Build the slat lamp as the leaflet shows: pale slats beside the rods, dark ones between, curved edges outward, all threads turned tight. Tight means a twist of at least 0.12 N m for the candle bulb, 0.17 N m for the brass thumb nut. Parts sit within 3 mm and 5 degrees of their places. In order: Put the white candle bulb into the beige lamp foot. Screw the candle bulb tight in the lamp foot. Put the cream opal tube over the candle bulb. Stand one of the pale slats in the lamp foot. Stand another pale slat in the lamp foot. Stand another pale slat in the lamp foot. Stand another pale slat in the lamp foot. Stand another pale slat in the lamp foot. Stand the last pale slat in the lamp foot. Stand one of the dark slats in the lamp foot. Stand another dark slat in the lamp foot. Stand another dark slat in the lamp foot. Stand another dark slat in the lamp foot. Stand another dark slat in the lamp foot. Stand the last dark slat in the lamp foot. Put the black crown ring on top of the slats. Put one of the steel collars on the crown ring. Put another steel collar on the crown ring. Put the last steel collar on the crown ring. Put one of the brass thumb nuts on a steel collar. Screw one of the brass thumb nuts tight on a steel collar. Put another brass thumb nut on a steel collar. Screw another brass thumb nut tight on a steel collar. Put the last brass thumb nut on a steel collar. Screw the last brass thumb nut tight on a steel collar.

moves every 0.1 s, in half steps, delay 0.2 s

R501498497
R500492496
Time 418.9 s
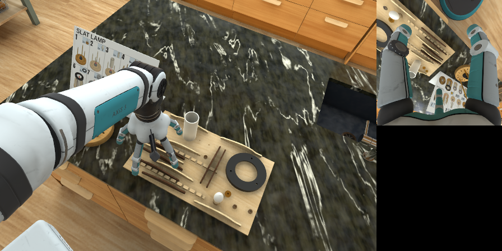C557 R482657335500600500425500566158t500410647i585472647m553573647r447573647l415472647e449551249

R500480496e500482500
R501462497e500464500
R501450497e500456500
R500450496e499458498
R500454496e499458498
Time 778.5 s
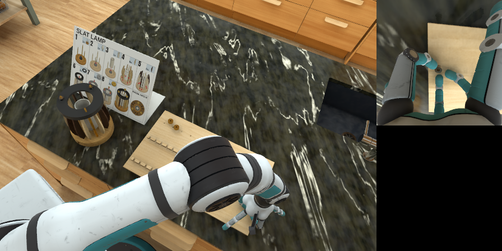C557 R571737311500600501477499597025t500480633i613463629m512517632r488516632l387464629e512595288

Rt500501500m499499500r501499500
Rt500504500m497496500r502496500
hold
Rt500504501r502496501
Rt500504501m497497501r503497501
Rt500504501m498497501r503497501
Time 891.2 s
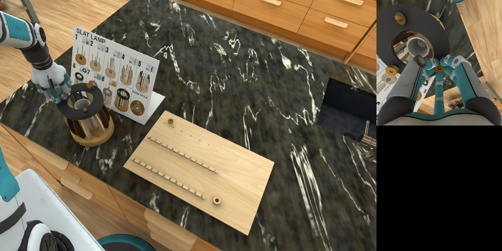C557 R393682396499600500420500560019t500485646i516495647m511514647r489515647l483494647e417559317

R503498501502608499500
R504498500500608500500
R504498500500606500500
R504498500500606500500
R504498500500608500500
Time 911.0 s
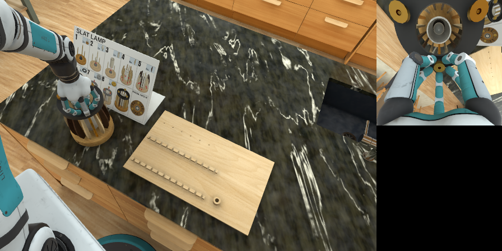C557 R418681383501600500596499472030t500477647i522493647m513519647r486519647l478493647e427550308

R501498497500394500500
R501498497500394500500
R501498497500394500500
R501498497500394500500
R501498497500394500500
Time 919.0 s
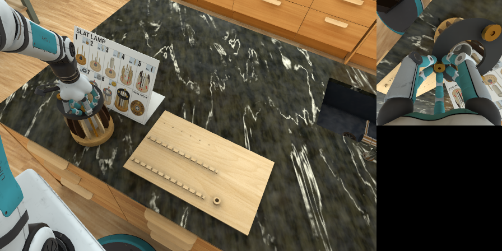C557 R418681383500600500533500594031t500477646i522493647m514519647r487519647l478493647e427550308

R500498496500392500500
R500498496500394500500
R501498497500394500500
R501498497500394500500
R501498497500394500500
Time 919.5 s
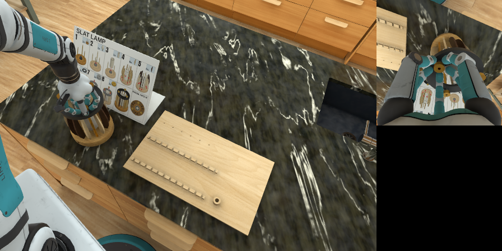C557 R418681383500600500447499585031t500477646i522493647m514519647r487519647l478493647e427550308

R500498496500394500500
R500498496500392500500
R501498497500392500500
R499496498500394500500
R501498497500394500500
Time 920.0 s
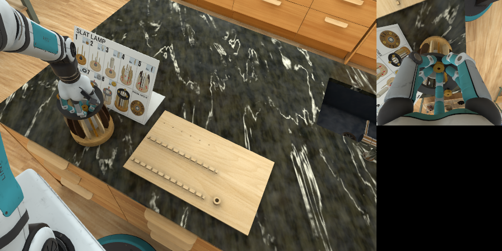C557 R418681383499600500400499491031t500477646i522493647m514519647r487519647l478493647e427550308

R500498496500394500500
R500498496500394500500
R500498496500392500500t500503501i497501500m497496500r502496500l504501500
R501498497500392500500t500504501i495501500m496495500r503495500l505502500
R501498497500414500500t500505500l505502500
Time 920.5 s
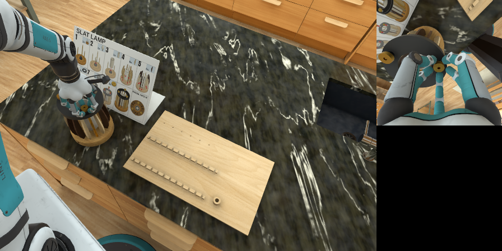C557 R418681383500600499444499417030t500477646i522493647m514519647r487519647l478493647e427550308

R501498497500456500500t500506500i495501500m496495500r503495500l506502500
R500498496t500506499m498496499r501499499l501500499
Rt500503498i496501498m497496497r503496497l505502497
Rt500506496i491502495m495492494r506492494l510504494
R500498496500520500500l510504495
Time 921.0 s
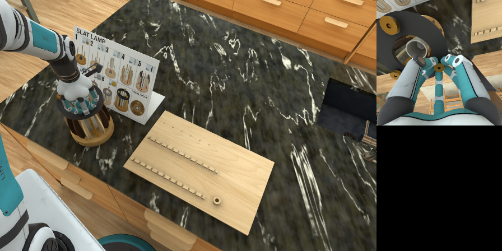C557 R418681383500600499491499400020t500482648i518495648m510515648r489515647l482494647e427550309

R500498496502560499500i492502496r506494496
R501496497502594499500m495494496l509502496
R501496497500606500500i492503495m494493496r505493496l510502495
R501498497501606502500t500507496i490503495m493492495r506492495l512502494
R500496496500606500500t500508496i489503494m492492494r506491495
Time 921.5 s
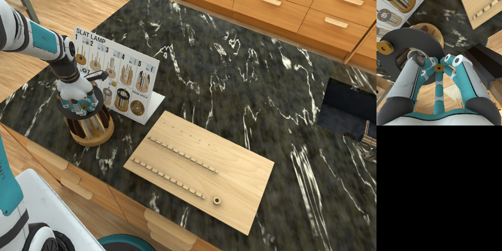C557 R418681383500600499444500417019t500482647i517494647m511514647r490514646l482495647e427550308

R500496496500608500500
R500498496500608500500
R500496496502606499500
R500496496500606500500
R500496496500608500500
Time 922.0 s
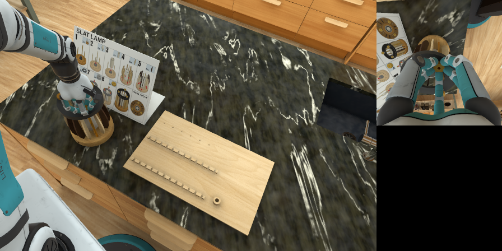C557 R418682383499600500400499501019t500482647i517495646m510514646r490514646l483495647e427550308

R501496497500608500500
R500496496500606500500
R500496496500606500500
R500496496500608500500
R500496496500608500500
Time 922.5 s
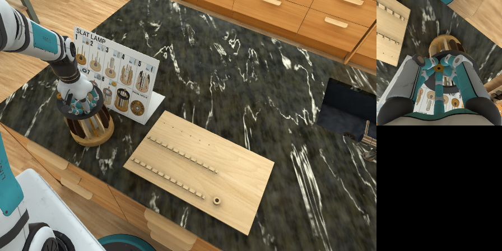C557 R418682383500600500455500589019t500482646i517495646m510514647r490514647l483495647e427550308

R500496496500606500500
R500496496500606500500
R500496496500608500500
R500496496502608499500
R500496496502606499500
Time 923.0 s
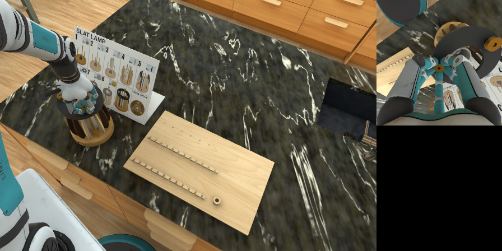C557 R418682383500600500551500586019t500483646i517495646m510514647r490514647l483495647e427550308

R500496496500606500500
R500496496500606500500
R500496496500608500500
R500496496502608499500
R500496496502606499500
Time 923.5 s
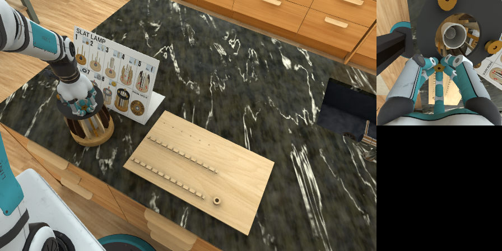C557 R418682383501600500600499504019t500483646i517495646m510514647r490514647l483495647e427550308

R500496496503606501500
R500496496501608502500t500505497i492501496m494494496r505494496l509501496
R500496496500608500500t500502499i498500499m498498499r501498499l503500499
R499496498500600500500t500499500i500501500m500501500r500501500l499500500
R499498498500562500500i501500500m500501500r499501500
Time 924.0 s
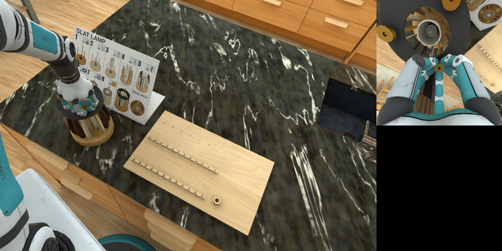C557 R418682383500600500565500424019t500482647i517494646m511514647r490514646l483494647e427550308

R501498497500522500500t500499500m500501500l499500500
Ri501500500r499500500
Rt500497500i503499500m501503500r498503500l497498500
Rm502504499l496498499
hold
R500498496500494500500m501502500r498502500l498499500
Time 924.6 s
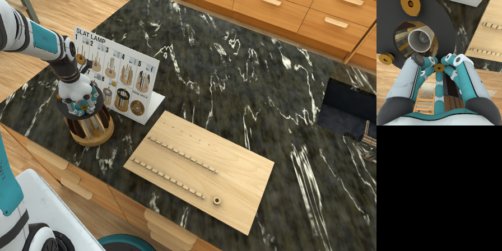C557 R418682383500600499533499406024t500480647i519494647m512516647r489516647l480494647e427550309

R500498496500456500500t500499500r499501500
R500498496500416500500l501500500
R501498497500396500500
R501498497500394500500
R501498497500394500500
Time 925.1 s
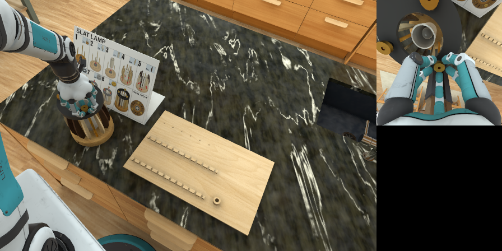C557 R418682383501600499568499427030t500477647i522493647m513519647r487519647l478493647e427550309

R500496496500392500500
R500496496501392502500
R501498497501394502500
R501498497500394500500
R499498498500394500500
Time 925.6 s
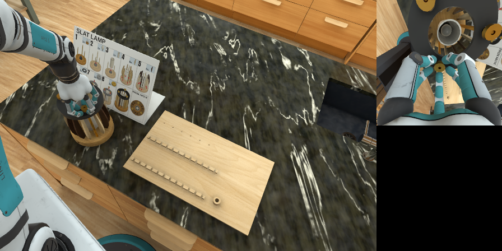C557 R418682383500600500598500518030t500477647i522493647m513519647r487519647l478493647e427550308

R499498498500394500500
R501498497500392500500
R501498497500392500500
R500498496500394500500
R500498496500394500500
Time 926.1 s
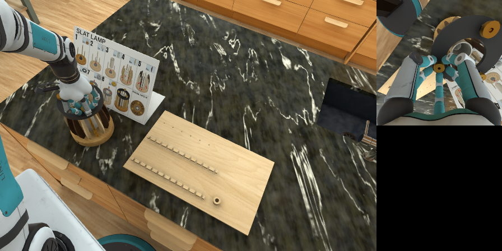C557 R418682383500600501538499592030t500477647i522493647m513519647r487519647l478493647e427550308

R501498497500394500500
R501498497500394500500
R501498497500392500500
R501498497500392500500
R501498497500394500500
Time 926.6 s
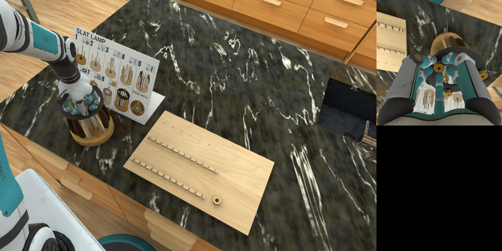C557 R418682383499600500444499583030t500477647i522493647m513519647r487519647l478493647e427550308

R500498496500394500500
R500498496500392500500
R500498496500392500500
R501498497500394500500
R501498497500394500500
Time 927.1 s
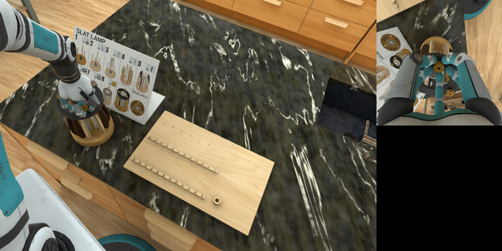C557 R418682383499600499400499497030t500477647i522493647m513519647r487519647l478493647e427550309

R501498497500394500500
R500498496500394500500t500501500i499500500m500499500r500499500
R500496496500392500500t500505500i495501500m497496500r502496500l504501500
R500496496501394502500t500506500m497495500r503495500l505502500
R499498498501422502500t500506500i494502500m497495500
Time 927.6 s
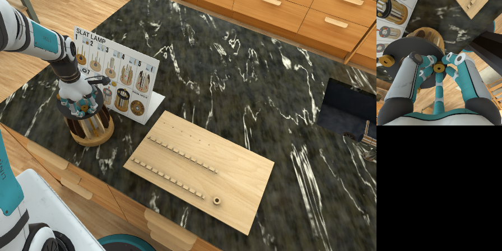C557 R418682383500600499448499415030t500477647i521493647m513519647r487518647l478493647e427550309

R501498497500464500500t500501500i497501500m497495500r504495500l505502500
Rt500500499i499500499m496495499r501499499l503501499
Rt500505498i494502497m497496497r504495497l505501498
Rt500509496i490503494m495493494r507492494l509503495
R501500497502528499500t500511495i487504493m494491493r508490493l511504493
